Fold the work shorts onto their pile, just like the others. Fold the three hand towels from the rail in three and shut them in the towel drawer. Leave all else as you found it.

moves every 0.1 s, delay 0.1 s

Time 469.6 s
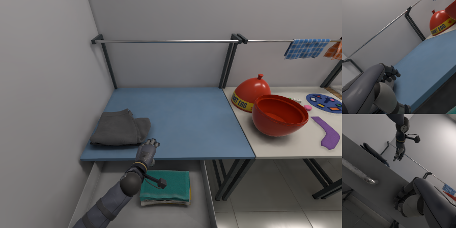C542 R511699271485565575487424563000t515542624i521553626m504548624r488550622l472553609e578631206 L482653345512585552481553417074t515498625i521408626m504409625r487408622l473407608e418633240 E500542

R500501529t500503498
R500501534
R500501535500500500500
R500501535m499504502e495505515
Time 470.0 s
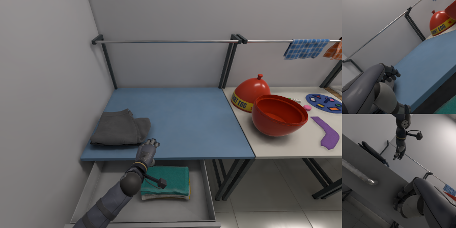C542 R511699278485564575488423563000t515541624i521552625m505546623r488548621l472553609e578633210 L482652345512585552481553418074t515498625i521408626m504409625r487408622l473407608e418633241 E500542

R500501535500500501500e495505515
R500501535
R500501536500500500500
R501501536
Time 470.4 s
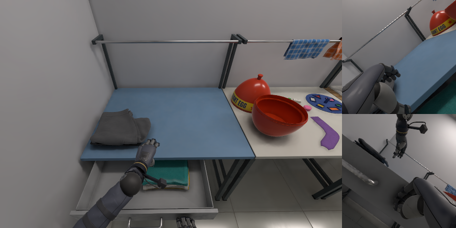C542 R511699291485564576488423562000t515541624i521552625m504545623r488548621l472553609e576634216 L482653345512585552481553418074t515498625i521408626m504409625r487408622l473407608e418633241 E500542

R501501535
R501501535
R501501535500500500500
R501501535
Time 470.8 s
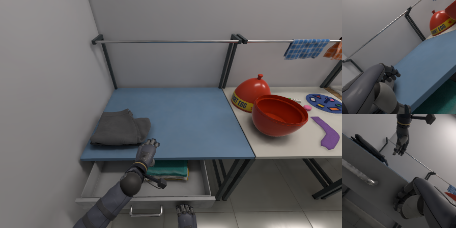C542 R511699302485563576488423562000t515541624i521551625m504545623r488548621l472553609e575636222 L482653345512585552481553418074t515498625i521408626m504409625r487408622l473407608e418633241 E500542

R501501535
R501501535
R501501535500500501500
R501501535
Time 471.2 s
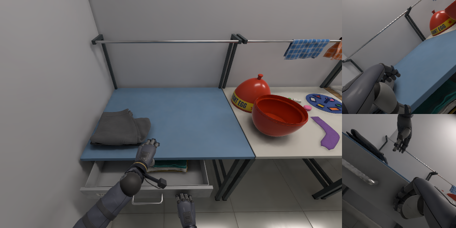C542 R511699314485563576488422562000t515541624i521551625m504545623r488548621l472553609e572637230 L482653345512585552481553418074t515498625i521408626m504409625r487408622l473407608e418633241 E500542

R501501535
R501501535500499500500
R501501534i500498500
R501501534
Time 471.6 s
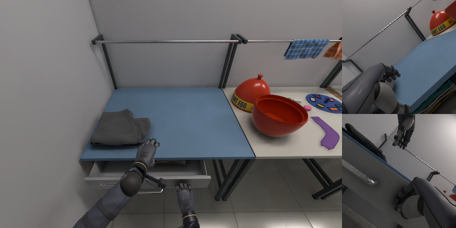C542 R510699327485562577488422561000t515541624i521551625m504545623r488548621l472553609e570637239 L482653345512585552481553418074t515498625i521408626m504409625r487408622l473407608e418633241 E500542

R501500535
R501501535t500504499
R501501534500500500500
R501501532
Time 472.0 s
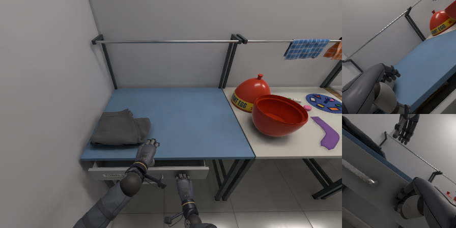C542 R510699339485562577488421561000t515540624i521550625m504545623r488548621l472553609e566636248 L482653345512585552481553418074t515498625i521408626m504409625r487408622l473407608e418633241 E500542

R501501530
R501500527
R501500524
R501501521
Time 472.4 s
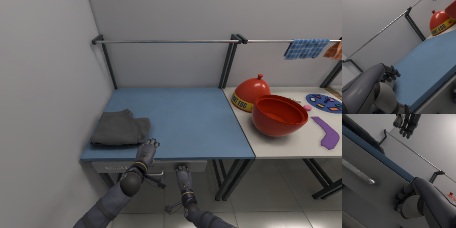C542 R510699349485562577488421560000t515540624i521550625m504545623r488548621l472553609e561635256 L482653345512585552481553418074t515498625i521408626m504409625r487408622l473407608e418633241 E500542

R501500517
R501500512500500500500
hold
hold
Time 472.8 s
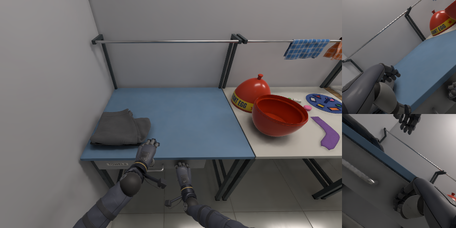C542 R510699354485561577488421560000t515540624i521550625m504545623r488548621l472553609e558633260 L482653345512585552481553418074t515498625i521408626m504409625r487408622l473407608e418633241 E500542

hold
R501500507
R501501508
R501501510t500504499
hold
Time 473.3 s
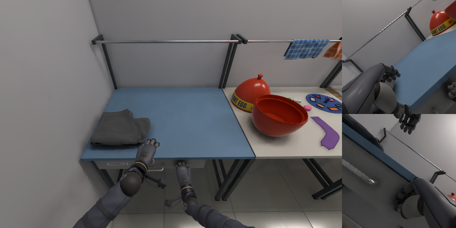C542 R510699355485561578488421560000t515540624i521550625m504545623r488548621l472553609e558633261 L482653345512585552481553418074t515498625i521408626m504409625r487408622l473407608e418633241 E500542

R502501510t500504498
hold
R502501510i500501500
hold
Rt500504499 Lm500499500r500499500l500499500
R502501506 L500502500
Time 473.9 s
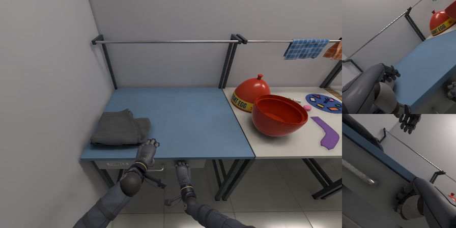C542 R510699355485561578488421560000t515540623i521550625m504544623r488547620l472553609e557633262 L482652345512585552481553418074t515498625i521408626m504409625r487408622l473407608e418633241 E500542

R502501500m499506502 L500504497t500501500i500499500m500498500
R502500493t500501499i500502500m499507502r499505501l500502500e507504488 L499505493
R501499486t500496500i500504500m499510502r500504500l500505500 L498504489t500502500i500498500r500499500l500498499
R501498479t500490500i501512501m500512501r500510500l500508500 L498505486501499500500
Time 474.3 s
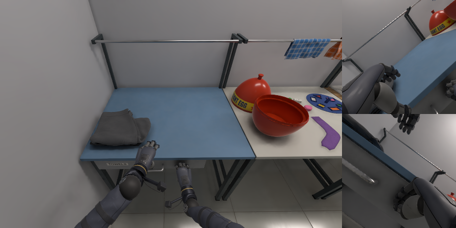C542 R510699352485562577488421560000t515541623i521552625m503550624r488551621l472554609e559634257 L482654342512585552481553417076t515499625i521408626m504407625r487407622l473407608e418633237 E500542

R502497476t500493501i500507501m500508501r500508500l500506500 L498505485t500502500m500499500r500498500l499497499
R502497477t500491500i500509500m501509500r500511500l500507500 L499506486
R502498478t500495500i499504499l500506500 L498506486t500501500i499498500m500498500r500498500l499496498
R502498478t500492500i500508499m500508500r500509500l500508500 L498507486500499500500l500498499
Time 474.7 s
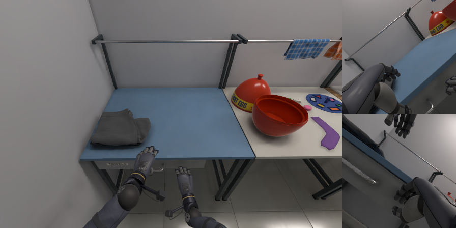C542 R511698342485562577488421561016t515531624i522562626m504562625r488562621l472562609e565636249 L481656336512584553481554418080t515501625i521406626m504406625r487405622l472405607e418634231 E500542

R503497478t500496501i500504500m500504500r500504500 L498506486t500501500i500498500m500498500r500498500l500498499
R504495478t500492501i500508500m500508500r500508500l500509500 L498505486
R506495479t500496500i500504500m500505500r500504500l500506500 L498506486501500500500t500502500i500499500m500498500
R507495479t500491500i500510500m500510500r500510500l500511500 L498507485l500497499
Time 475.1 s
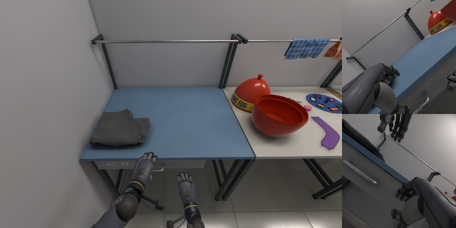C542 R513696332485562577488421561031t515523624i521570625m504570625r488570621l472572609e570637241 L480659330511584553482554418083t515502625i521404626m504404625r487403622l473405607e418633224 E500542

R507494479t500498500i500503500m500503500r500503500l500503500 L498507485500499500500t500502500i500499500r500498500l500497499
R509493480t500490500i500510500m500509500r500510500l501508500 L498506486i500499500l500497499e502498484
R510493480t500497500i500503500m500503500r500503500l500502500 L498505486501499500500i500498500m500498500l500498499e501497484
R510492480t500489500i500510500m500510500r500511500l500510500 L498506486i500499500
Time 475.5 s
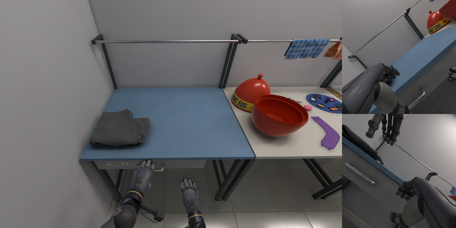C542 R516693323485562577488421561047t515516624i521578625m504578625r488578621l473580610e577636233 L479662323511584554483555418086t515504625i521403626m504403625r487402622l472402606e419632216 E500542

R511492481t500497500i500502500m500502500r500502500l500503500 L498506486t500501500i500499500r500499500
R511492483t500490500i500510500m500510500r500510500l500509499 L499506487
R510492485t500497500i500502500m500503500r500502500l500502499 L499505488i500499500l500499500
R508494488t500490500i499510500m500510500r500510500l500506498 L499504491
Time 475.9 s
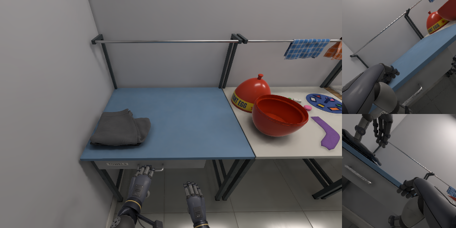C542 R521689315485562577488421561063t515508624i522586626m504586625r488586622l472588609e584634226 L479664317511583554484555418089t514505625i521401626m503401625r487401622l472401605e420631208 E500542

R506496491t500487500i499512500m500512500r500511500l500509497 L499503493501499500500
R503498496r500511500
R501499499r500507500l500505498 L500501499500500500500
Rl500503499
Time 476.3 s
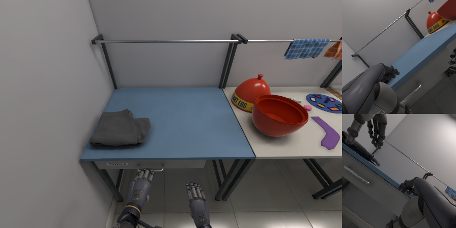C542 R523688312485562577488421560089t514495624i521599626m504598625r488598622l472597606e588632223 L478665315510583555484556419089t514505625i521400626m503401625r487401622l473402606e422630204 E500542

hold
hold
hold
hold
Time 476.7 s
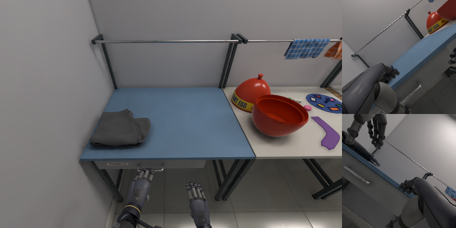C542 R523688312485562577488421560090t514494624i521599626m504599625r487600622l472599605e588632222 L478665315510583555484556419089t514505625i521400626m503401625r487401622l473402606e422630204 E500542

hold
R500500500
hold
hold
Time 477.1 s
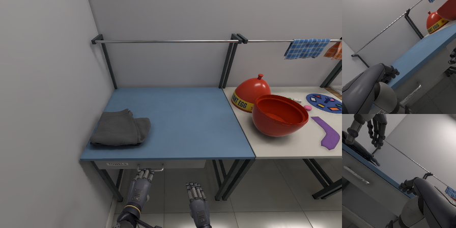C542 R523688312485562577488421560090t514494624i521599626m504599625r487600622l472599605e588632222 L478665315510583555484556419089t514505625i521400626m503401625r487401622l473402606e422630204 E500542

done
